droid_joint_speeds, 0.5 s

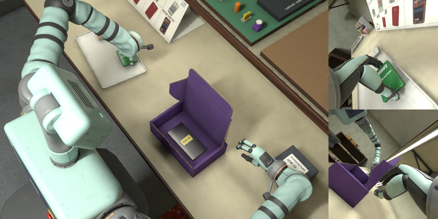R joints 41 31 -12 62 153 -108 -50, 504 -154 124, -7 71 -70, -7 69 72, 22, tips 13 22 104, 18 57 106, 4 56 106. L joints 87 72 -120 97 82 -78 159, 463 461 27, 0 0 -100, -21 -98 0, 78, tips 13 7 104, 18 -83 105, 3 -84 105. Torso joints 295. Base. Camera -35 -471 1312, 31 42 -85, 81 -59 0

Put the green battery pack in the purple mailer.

[0.00, 0.00, 0.00, 0.00, 0.00, 0.00, 0.00, 0.72, 0.000, 0.000, 0.000, 0.000, 0.000, 0.000, 0.000, 0.000, 0.000, 0.06, 0.05, 0.01, 0.05, 0.05, -0.06, -0.01, 0.22, 0.000, 0.000, 0.000, 0.000, 0.000, 0.000, 0.000, 0.000, 0.000, 0.000, 0.000, 0.000, 0.000]
